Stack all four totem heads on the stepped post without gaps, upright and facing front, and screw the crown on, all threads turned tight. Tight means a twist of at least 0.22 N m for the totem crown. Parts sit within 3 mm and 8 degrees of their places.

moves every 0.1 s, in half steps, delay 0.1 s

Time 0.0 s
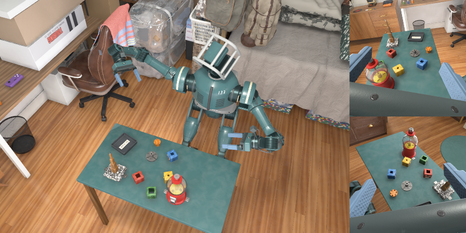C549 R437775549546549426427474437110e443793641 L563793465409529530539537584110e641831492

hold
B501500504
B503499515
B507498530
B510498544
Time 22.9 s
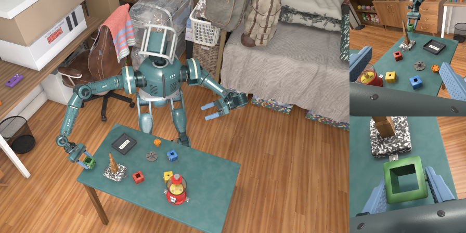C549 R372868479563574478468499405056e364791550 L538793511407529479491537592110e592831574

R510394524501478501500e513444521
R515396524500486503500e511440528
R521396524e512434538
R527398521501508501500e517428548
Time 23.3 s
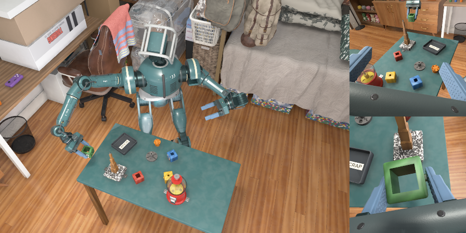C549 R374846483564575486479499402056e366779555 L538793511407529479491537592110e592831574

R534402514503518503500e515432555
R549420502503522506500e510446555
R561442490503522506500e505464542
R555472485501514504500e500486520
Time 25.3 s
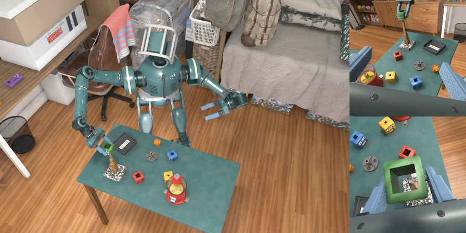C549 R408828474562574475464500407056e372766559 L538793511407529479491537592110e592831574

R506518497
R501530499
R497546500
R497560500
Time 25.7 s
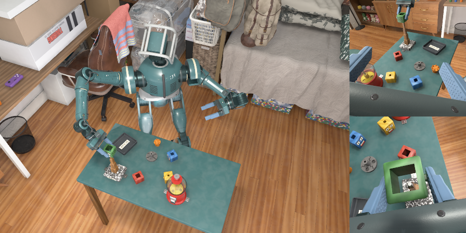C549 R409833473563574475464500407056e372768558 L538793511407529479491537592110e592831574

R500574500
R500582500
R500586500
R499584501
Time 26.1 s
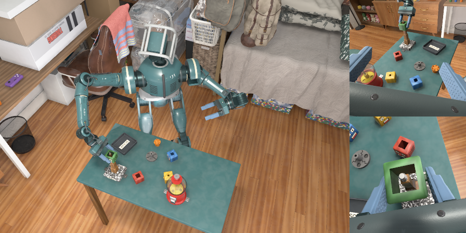C549 R409848473563574475464500407056e369774554 L538793511407529479491537592110e592831574

R500574500
R500562500e502526482
R500550500e503522483
R500540500
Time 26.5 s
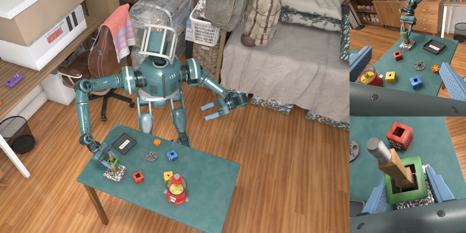C549 R409863473563574475464500407056e368782550 L538793511407529479491537592110e592831574

R499532499
R499530499
R499536501e506512489
R501540501e506516486
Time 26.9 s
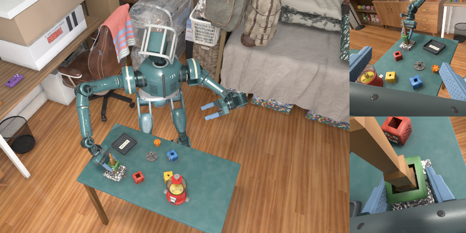C549 R409870473563574475464499407056e368786548 L538793511407529479491537592110e592831574

R503542503501500501500e503522486
R501540501
R501530501
R501522501
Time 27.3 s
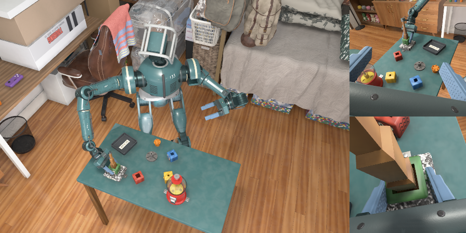C549 R409878473562574475463499407056e369790545 L538793511407529479491537592110e592831574

hold
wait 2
R500506503
R501504501501500501522
R503502503
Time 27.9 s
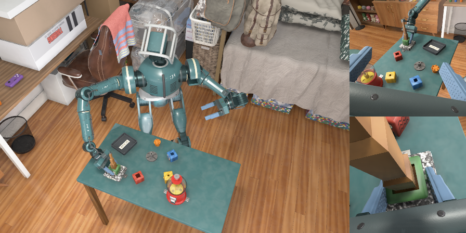C549 R409879473562574475463499407056e368792545 L538793511407529479491537592110e592831574

hold
hold
hold
R499500499
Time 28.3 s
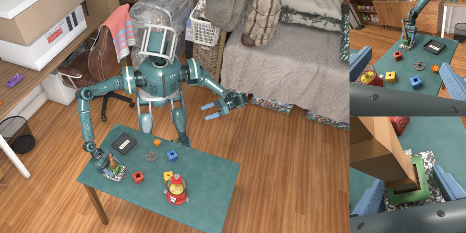C549 R409879473562574475463499407078e369792544 L538793511407529479491537592110e592831574

hold
hold
hold
R491492503
R482480507
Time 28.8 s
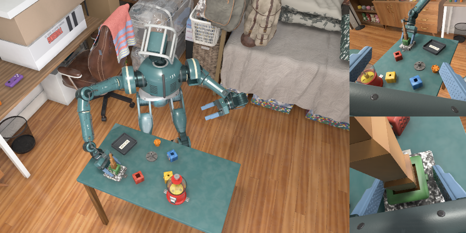C549 R409879473562574475463499407078e369792544 L538793511407529479491537592110e592831574

R470468513
R465462515
R466466514
R474474508
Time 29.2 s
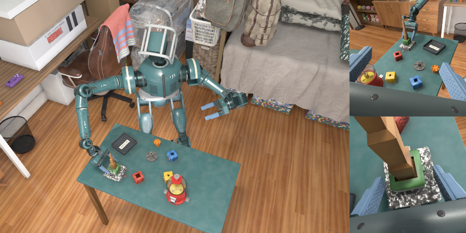C549 R404874475562574475463499407078e366788549 L538793511407529479491537592110e592831574

R487486504
R496496501
hold
hold
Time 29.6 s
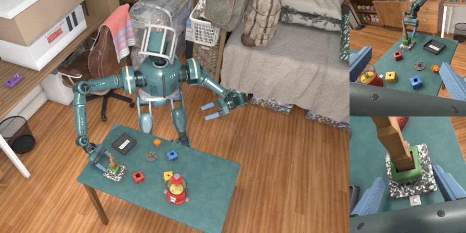C549 R400870476562574475463500407078e364787551 L538793511407529479491537592110e592831574

hold
B500500496
B498500488
B497500478
B496500468
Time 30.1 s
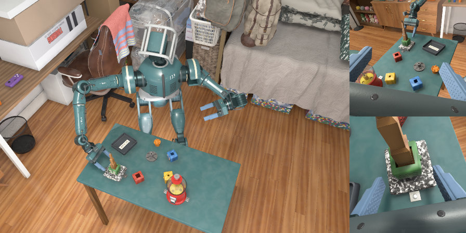C549 R397871478562574474461500408078e363787553 L536793510406529481493537593110e591831572

B495500459
B493500452
B492501445
B491501437
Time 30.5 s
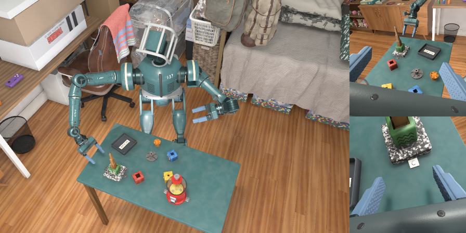C549 R380871491558574467450500413078e356787568 L521793505405529493504537593110e585831562

B490501431
B490500425
B489500422
R500500500 B489501418
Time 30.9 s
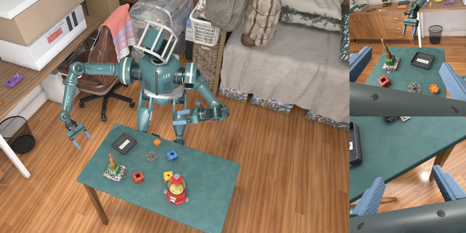C549 R355870517550574456434500425078e347787595 L496793502405529512523537590110e571831546

B488501416
B488501414
B488501413
B489501414
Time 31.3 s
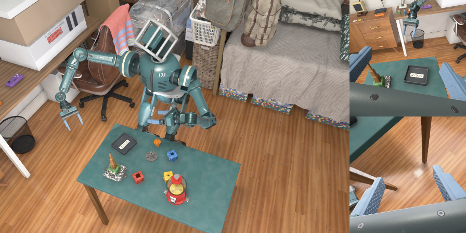C549 R333871554538574445418500443078e344787632 L466793505411529535544537582110e549831529

B489501417
B489501420
B489501423
B490500428
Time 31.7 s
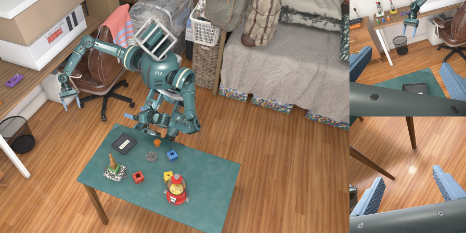C549 R320871594524574437407500464078e350787667 L438793515422529555562537569110e524831519

B491500434
B492500440
B493501446
B494500454
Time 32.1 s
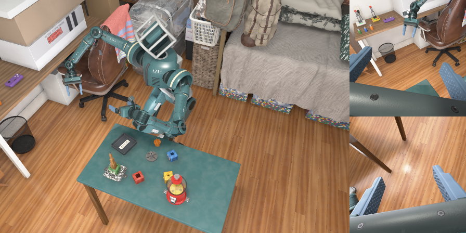C549 R317870627511574434402500482078e361787694 L419793527433529569574537556110e503831515

B495500463
B496500473
B497500482
B499500491
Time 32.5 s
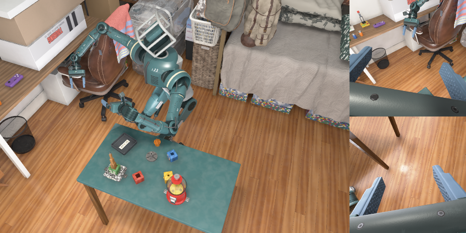C549 R318871644505574433400500492078e370787709 L409793535441529575579537548110e490831514

hold
hold
hold
hold
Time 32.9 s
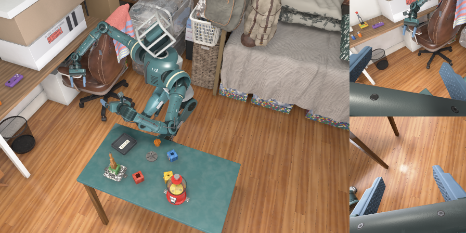C549 R318871645504574433400500493078e371787711 L408793536441529576580537548110e488831514

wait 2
R500506500e500506500 L500506500e500506500
R500520500e500520500 L500520500e500520500
R500538500e500538500 L500538500e500538500
R500550500e500548500 L500550500e501548501
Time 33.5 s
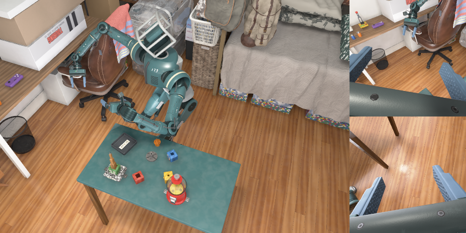C549 R319872646504574433400500493078e371789710 L408795536441529576580537548110e488833514

R500552500e497550500 L500552500e503550500
R500548500e499546499 L500548500e503546500
R500536500e503540500 L500536500e497538500
R500518500e503524500 L500520500e494524500
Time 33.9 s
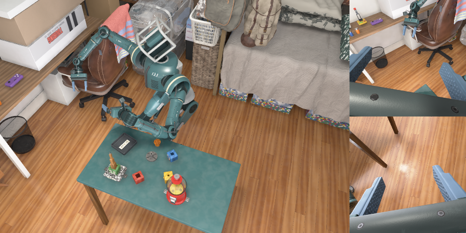C549 R318883646504574433400500493078e370798710 L408805536441529575580537548110e489843514

R500504500 L500504500
hold
hold
hold
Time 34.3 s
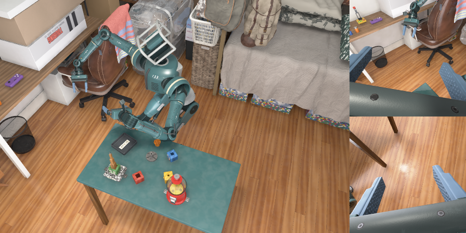C549 R319885646504574433400500493078e371801710 L408807536441529576580537548110e488846514

L501508496496498496500
L503522492492496491500
L507548479485492484500
L513574468480490477500
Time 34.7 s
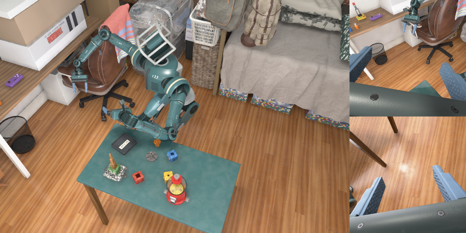C549 R318885646504574433400500493078e371801710 L409809535441533574580536548110e489845514

L516592456478488474500
L517598449475488474468
L520600441473486473500
L522596436475486472500
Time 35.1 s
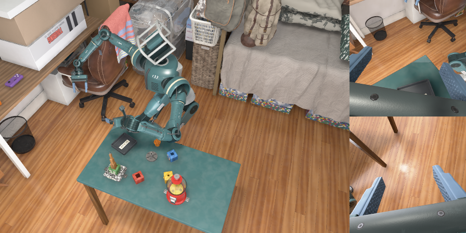C549 R318885646504574433400500493078e371801710 L411827527443553563582530549106e496846513

L523590429476486473500
L525582422476484473500
L530574414476484473500
L533564408478484472500
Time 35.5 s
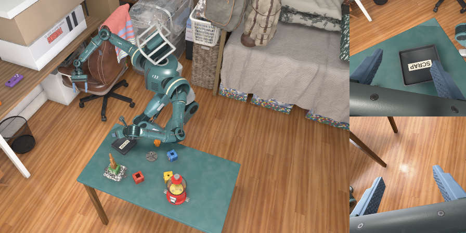C549 R318885646504574433400500493078e371801710 L416846513450573546582522553078e502846513

L539554403476488470500
L543546401475490469500
L550538403475496469500
L556532403475500469500
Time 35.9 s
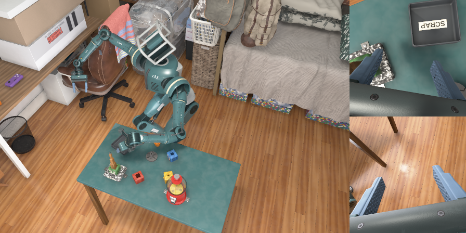C549 R318885646504574433400500493078e371801710 L425857493463588529580514558078e502842512

L559526406475504472500
L557524410475508472500
L556526417475510472500
L550528428476512473500
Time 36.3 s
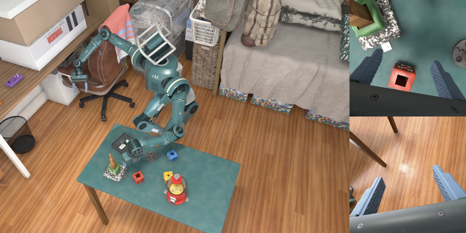C549 R318885646504574433400500493078e371801710 L437864474484598514584506554078e499837511

L533528451480510480500
L519526473486506489500
L507518490
L501506496497500497500
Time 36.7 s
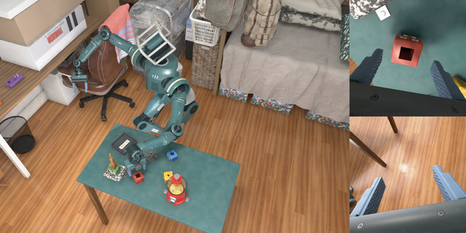C549 R318885646504574433400500493078e371801710 L445869463499600501588500548078e498836511

hold
L499498501500500500500
L500502500
L501512499
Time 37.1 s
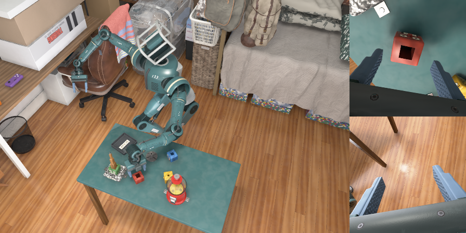C549 R318885646504574433400500493078e371801710 L445870463500600500588500548078e498836511

L500524497e506504500
L501542496e508508500
L500554494
L501560496
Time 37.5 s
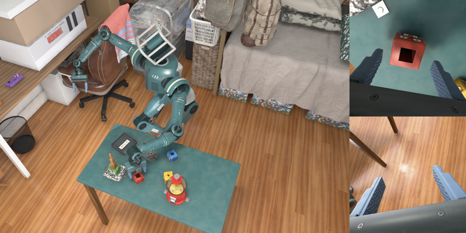C549 R318885646504574433400500493078e371801710 L445875462500600500588500548078e499837511

L500552497500500500490
L500540500
L500526500
L500514500
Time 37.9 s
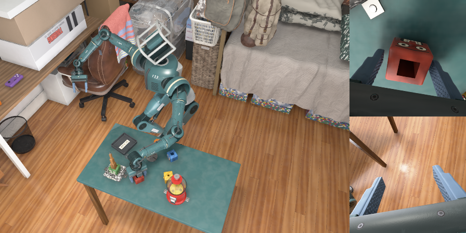C549 R318885646504574433400500493078e371801710 L445886462500600500588500548069e499841512

hold
hold
L499500501500500500477
hold
